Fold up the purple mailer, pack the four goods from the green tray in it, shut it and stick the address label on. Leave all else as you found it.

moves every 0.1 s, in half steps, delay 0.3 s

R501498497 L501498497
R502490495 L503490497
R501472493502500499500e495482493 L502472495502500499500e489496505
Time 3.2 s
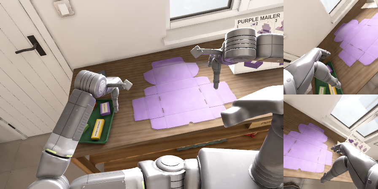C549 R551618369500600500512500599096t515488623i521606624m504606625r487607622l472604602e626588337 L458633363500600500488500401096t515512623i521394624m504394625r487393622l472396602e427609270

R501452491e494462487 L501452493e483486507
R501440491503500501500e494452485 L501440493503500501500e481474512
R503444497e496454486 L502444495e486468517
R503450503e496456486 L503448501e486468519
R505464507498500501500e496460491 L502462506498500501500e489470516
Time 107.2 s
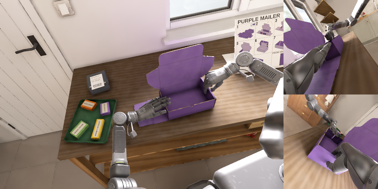C549 R563679400473596497406473480001t517537623i517559624m506547561r489543556l478541551e651657359 L497694376560578517432561459029t556396574i527357597m504347602r483356598l460378585e456675286

Rt500515495i501492497m500498502 Lr497505505
Rt502523490i503484492 Li501512512r496505505
R503552501t502524490i503483492 Li500513514
Rt502525489i503483492 Li500513514
R502554499m500498501 Li501512512r497504504
Li501514514r497504504
Li501515515
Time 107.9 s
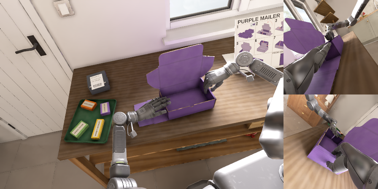C549 R563679400472596497406473479000t517538623i518557623m506547562r489543556l478541551e652657359 L497694376560578517432561459030t556396574i527354595m504347602r482356598l460378585e456675286

Li500516515
Li500516515
L502536499i500516514
Li501514513
Lr498502502
Li501512510r498503503
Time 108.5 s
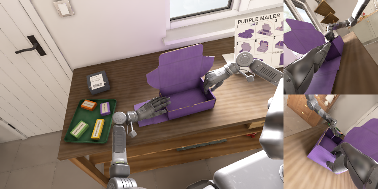C549 R563679400472596498406473480000t517538623i520557623m506547562r489543556l478541551e652657359 L497693376560578517433561458030t556396574i527355596m504347602r482358600l460378585e456675286

Lr498503504
hold
Li501510510
Rt501520492i499485494m500499501 Li501509509
R502548499t500508498i499495498m500500501 Lr497505505
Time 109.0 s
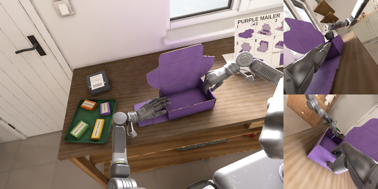C549 R563679400473596498406473480000t517538623i520557623m506547562r489543556l478541551e652657359 L497694376560578517432561458028t556396574i527359598m504347602r482354596l460378585e456675286

R502538499t500499500i501500500
R502528499t500499500i501501500 Lr497505506
R502516499t500498500i501501500 Li501509510r497506507
R502506499i500501500
R500500500t500497500i500502500m500499502r500500501l500500501 Lr496506507
R500498500i500502500 Li500512513r496507507
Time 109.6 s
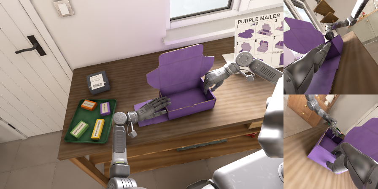C549 R563679400473596496406473480002t516536623i520559624m506547562r489543556l478541551e652657359 L497694376560579517432560459029t556396574i527357596m504347602r483353595l460378585e456675285

Lr496507508
Ri501500500 Lr495507508
Rt500496501i499501501m500499504r500500502l501499502 Li499513514r495507508
Rt499495501i497503501m500498507r501497504l500499503 Li499514514r495508508
Rt499495501i496503501m500498507l501498505 Li499513513
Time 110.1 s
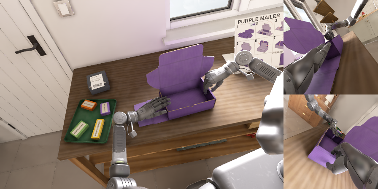C549 R563679400475597494405474480006t516533623i520562624m506546563r489543557l478541552e651656359 L497694376560578517432561459030t556396574i528355595m504347602r483354596l460378585e456675285

Ri497503501m500498505r500499502l501499504 Li499512512r495508507
Rm500499504r500500502l501499504 Li499513512r495506505
Rm500500504r500500502l500500502
R498504501500500496500t500506500i499496500m500501504r500500505l500500502 Lr495505505
R496504500502500488500 Li500513512
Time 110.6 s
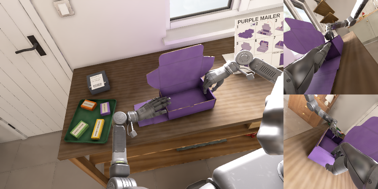C549 R563678400475597494405474480012t516528624i517565625m506543570r490540561l479539557e652656359 L497694376560578517432561459029t556396574i527356597m504347602r483357599l460378585e456675285

R491504499504500479500i499495500 Lr495504505
R488504498504500470500t500504500i500495500 Li500513513
R487506499506500463500t499504500i500495500 Li500513513r495505505
R487506499508500457500t499504500i500494500
R486508497510500457500t500504500i500499500 Li500512512
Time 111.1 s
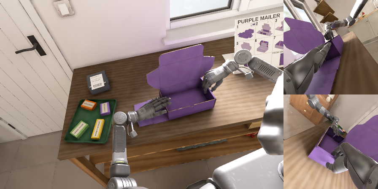C549 R563678400483598496404483480004t516533624i516562626m506543572r490541566l478539559e651655361 L497694376560578517432561459029t556396574i526358598m504347602r483355598l460378585e456675285

R488508498509500459500t501505498i501494498 Lr495505505
R490508498506500465500t503520492i504480492m500501500r500500497l501500498
R491506499504500470500t504533483i506469483m500500497 Li501513513
R493504499504500479500t505538479i506466479m500500497r500500497l501500497
Rt505538479m500500497r500500497 Lr494505505
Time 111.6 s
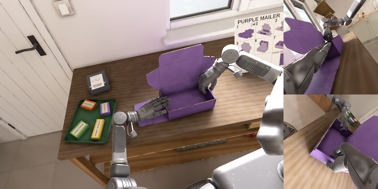C549 R562678399515599503403516480000t515535625i516557625m506544573r490541566l478539559e642648368 L497694376560578517432561459029t556396574i526356596m504347602r483356598l460378585e456675285

Rt505539479i506468481m500500497r500500497l501500498 Li500513513
Rt505538480r500500497l500500498
Rt506538480m500500497r500500497l500500498
hold
Rm500500497r500501497l500501498 Li500514514
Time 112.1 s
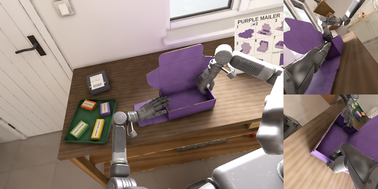C549 R562679399527596505406527481000t515536624i517554624m506544569r490540561l479539556e636646370 L497694376560578517432561459030t556396574i527356596m504347602r482355597l460378585e456675285

hold
Ri507469481m500500497l500501498
Rt506536481i506471483r499501498 Li499514514
R501500502499500507500t505531486i505476488m500501498l500501499
R503500501495500519500t505527488i504480490l500501499 Li499515514
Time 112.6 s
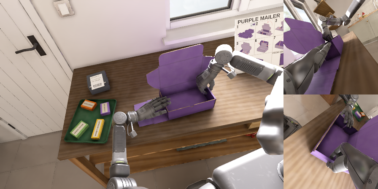C549 R562679399526596505406527481000t515536624i516554624m506544565r490541558l479540553e636646370 L497694376560578517432561459030t556396574i527356596m504347602r482355597l460378585e456675285

R505500502493500534500t504524490i503482492r500501499
R507500501491498545500t504522491i503484493e554526468
R510500502490498552500t504521493i502485494
R509502501489500555500t503519493r500501500 Li500514513
R507502501490500548500t503518494i502485494 Lr495505505
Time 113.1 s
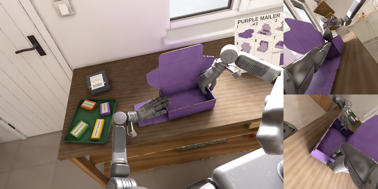C549 R562678399511599502403511480000t515536624i518554625m506545563r490542556l478542551e641648368 L497694376560578517432561459029t556396574i526357597m504347602r482355597l460378585e456675285

R503504503492500536500t504517494
R501514502496500521500t504515495 Li500513513
R498526501498500510500
R496534500t503514495i502484493 Li500513513r496505506
R496542500
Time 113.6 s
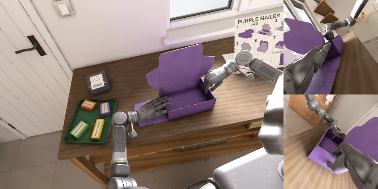C549 R563678399473596494406473480000t515538624i517556626m506545563r490543556l478542551e651656360 L497694376560578517432561459029t556396574i526358598m504347602r482355597l460378585e456675285

R496544500t501514495 Li501514513
R496546500 Lr497505505
Lr497506506
R496548500
Lr497505505
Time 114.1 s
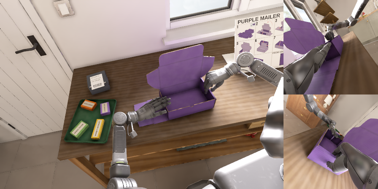C549 R563679399469595496407469480000t515538623i516556625m506546562r490543556l478542551e652658358 L497694376560578517432561459029t556396574i526357597m504347602r481354597l460378585e456675285

hold
Ri503485494 Li502513512
hold
hold
Ri502486494 Li502513513
Rt501513496i501487495
Li502513513
R497550499t501512497i501488496 Li502513513
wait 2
Rt501512496
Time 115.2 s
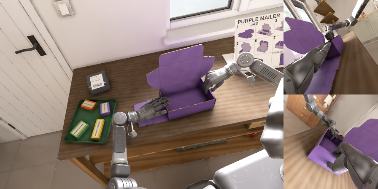C549 R563679399469595496407469480000t515537624i516556625m506547561r490543556l478542551e652658358 L497694376560578517432561459030t556396574i527356596m504347602r482355598l460378585e456675286

Ri501489496
hold
Li501514514
Lr496504504
hold
hold
Rt502519493i503483492m500498502
Rt503527488i505475487
R497552499t503528488i505474487
Rm500499502
hold
R497554499 Li501515514
hold
Li501515514
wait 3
R497546499t501514495i502486495m500499501 Li501513513
R497536499t500501500i500499500m500500501
R497524499t500499500i500501500 Li501513513
R497510499t500498500i500501500 Lr497503504
